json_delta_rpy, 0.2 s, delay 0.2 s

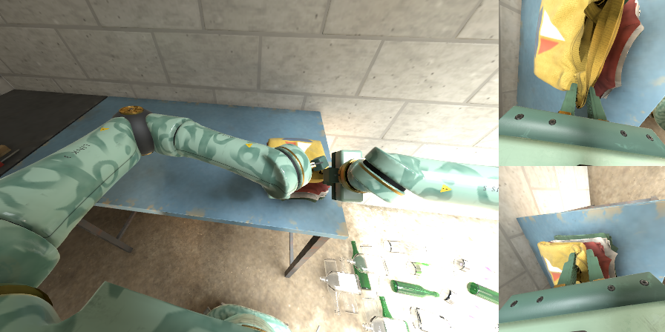R 512 -122 910, 57 13 -81, -79 -16 -59, 19. L 486 18 913, 60 3 -80, -78 -19 -60, 19. Base. Camera 171 19 1300, 64 16 -76, 24 -97 0

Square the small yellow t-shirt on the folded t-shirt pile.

{"right": {"position": {"x": -1.1, "y": -0.2, "z": 1.7}, "rotation": {"roll": 0.0, "pitch": 0.2, "yaw": 0.0}, "grip": 0.24}, "left": {"position": {"x": -0.8, "y": 0.1, "z": 2.2}, "rotation": {"roll": -0.1, "pitch": 0.3, "yaw": 0.0}, "grip": 0.24}}
